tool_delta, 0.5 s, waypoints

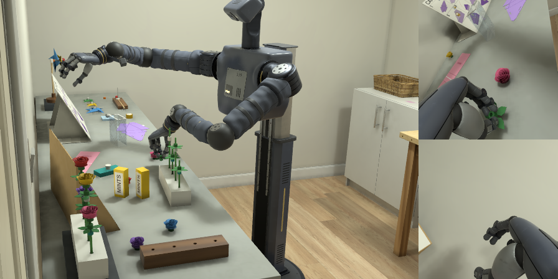R -512 348 1881, -55 77 -33, -45 -60 -66, 50, tips 15 14 124, 24 79 126, 6 79 125, -10 40 66, -22 39 60. L -183 679 2003, 0 100 0, 82 0 -57, 7, tips 16 -33 124, 24 -54 125, 6 -55 125, -10 -41 60, -22 -40 54. Base. Camera 732, 1 29 96, 100 -2 0

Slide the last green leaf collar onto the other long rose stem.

R500500500500500500499t500500500i500500500r500500500l500500500 L480524389500500492493t501495499i499502499m500502499r500500500l500500500 B500500500
